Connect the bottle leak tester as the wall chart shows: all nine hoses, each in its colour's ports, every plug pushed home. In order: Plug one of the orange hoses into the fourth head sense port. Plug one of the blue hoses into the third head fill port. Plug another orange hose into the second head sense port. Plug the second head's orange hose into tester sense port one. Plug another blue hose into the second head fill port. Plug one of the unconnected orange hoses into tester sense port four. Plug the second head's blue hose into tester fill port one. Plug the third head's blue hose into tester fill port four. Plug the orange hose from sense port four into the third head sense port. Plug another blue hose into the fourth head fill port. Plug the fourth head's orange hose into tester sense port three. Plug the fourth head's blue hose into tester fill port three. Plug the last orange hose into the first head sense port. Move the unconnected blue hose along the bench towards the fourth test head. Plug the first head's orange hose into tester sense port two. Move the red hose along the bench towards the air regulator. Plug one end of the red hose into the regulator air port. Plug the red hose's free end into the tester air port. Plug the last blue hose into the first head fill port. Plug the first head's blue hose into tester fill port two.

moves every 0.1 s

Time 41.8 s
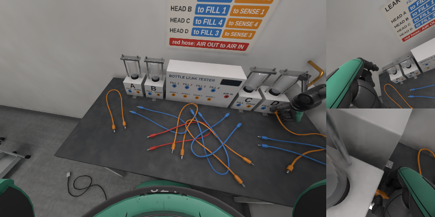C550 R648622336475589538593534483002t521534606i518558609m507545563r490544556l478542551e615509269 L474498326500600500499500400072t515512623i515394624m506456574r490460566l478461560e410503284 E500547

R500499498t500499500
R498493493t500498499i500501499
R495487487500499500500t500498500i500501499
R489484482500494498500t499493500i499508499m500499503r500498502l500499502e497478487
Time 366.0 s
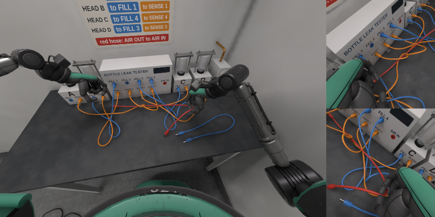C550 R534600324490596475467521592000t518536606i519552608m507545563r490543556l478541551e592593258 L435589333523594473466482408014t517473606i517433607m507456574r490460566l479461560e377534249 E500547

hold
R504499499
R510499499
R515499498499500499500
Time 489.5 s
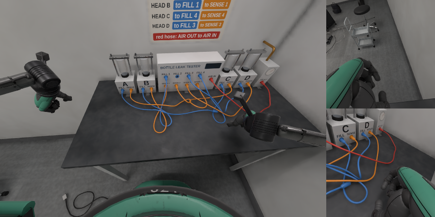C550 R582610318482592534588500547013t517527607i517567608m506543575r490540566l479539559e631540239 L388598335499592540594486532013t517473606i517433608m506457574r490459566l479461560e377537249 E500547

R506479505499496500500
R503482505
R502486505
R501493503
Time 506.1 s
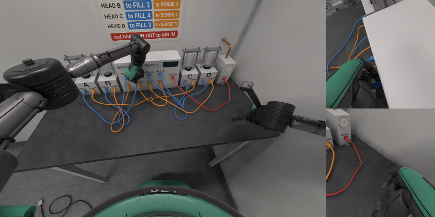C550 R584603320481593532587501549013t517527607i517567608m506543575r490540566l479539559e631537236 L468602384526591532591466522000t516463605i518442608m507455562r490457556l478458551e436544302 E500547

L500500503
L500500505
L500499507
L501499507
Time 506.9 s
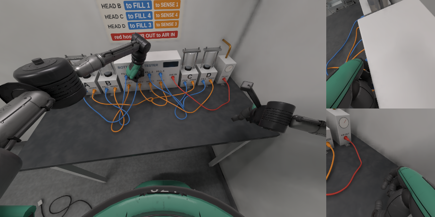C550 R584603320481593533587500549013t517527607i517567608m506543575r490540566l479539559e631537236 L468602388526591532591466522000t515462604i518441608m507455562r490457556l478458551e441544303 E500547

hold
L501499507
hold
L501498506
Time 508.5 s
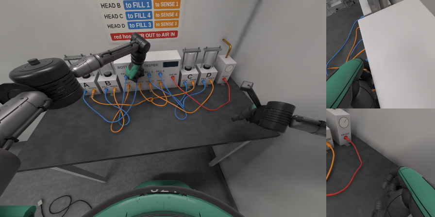C550 R584603320481593532587501549013t517527607i517567608m506543575r490540566l479539559e631537235 L468601386526591532591466522003t516465605i518439610m507455562r490457556l478458551e439544302 E500547

L498486484t500502500i499498499
L494482475500501501500t500508501i499493498m500501504r500502503l500502502e467492494
L489482468500503502500t501507502i499494499m500502507r500503504l501503503
L481484461500505503500t501505501i500497499m499501508r500502507l500502505
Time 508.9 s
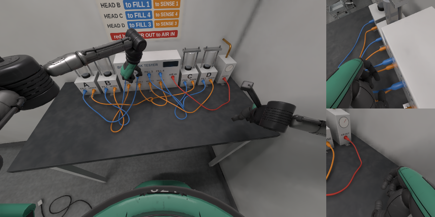C550 R584603320481593532587501549013t517527607i517567608m506543575r490540566l479539559e631537235 L465595377526591532592467520012t516471606i517433608m507456566r490459559l478460553e426541299 E500547

L474485456500507503500m499500506
L467487453500509504500m500500504r500500504l500500502
L462489451500510505500m500500503l501500502e448492467
L458492452500511506500r500500502e450491461
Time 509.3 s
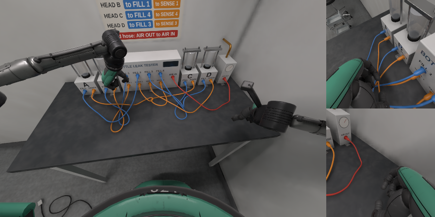C550 R584603320481593532587501549013t517527607i517567608m506543575r490540566l479539559e631537235 L452589357524592531596473508013t517473606i517433608m506457573r490460565l478461557e403539288 E500547

L457494454500511506500l500500502
L458496459500510505500l500500502
L459499463500508504500
L463500468500507504500
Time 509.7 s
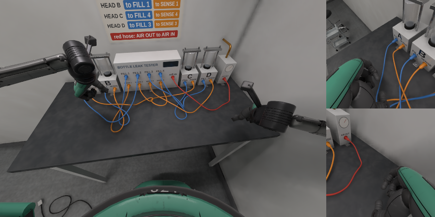C550 R584603320481593532587501549013t517527607i517567608m506543575r490540566l479539559e631537235 L432587338521593529598480492014t517473606i517433608m506457574r490460566l479461559e385537268 E500547

L469500473500506503500
L475501477500503502500
L480501481
L489501489
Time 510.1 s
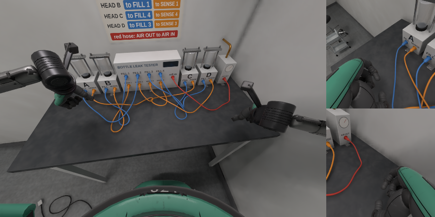C550 R584603320481593532587501549013t517527607i517567608m506543575r490540566l479539559e631537235 L422588329520594529598483488014t517473606i517433608m506457574r490460566l479461560e378536253 E500547

hold
L500500500
hold
hold
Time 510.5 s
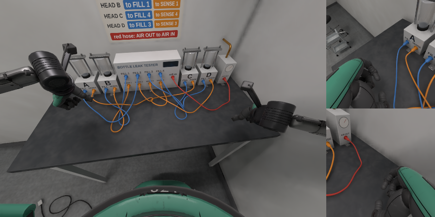C550 R584603320481593532587501549013t517527607i517567608m506543575r490540566l479539559e631537235 L422588328520594528598483488014t517473606i517433608m506457574r490460566l479461560e378536251 E500547

hold
hold
hold
hold
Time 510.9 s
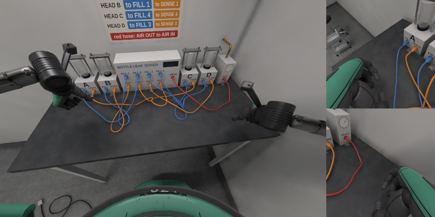C550 R584603320481593532587501549013t517527607i517567608m506543575r490540566l479539559e631537235 L422588329520594528598483488014t517473606i517433608m506457574r490460566l479461560e378536251 E500547

hold
hold
hold
hold
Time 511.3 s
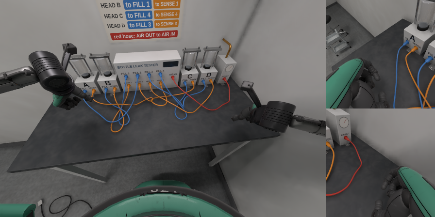C550 R584603320481593532587501549013t517527607i517567608m506543575r490540566l479539559e631537235 L422588329520594528598483488014t517473606i517433608m506457574r490460566l479461560e378536251 E500547

done
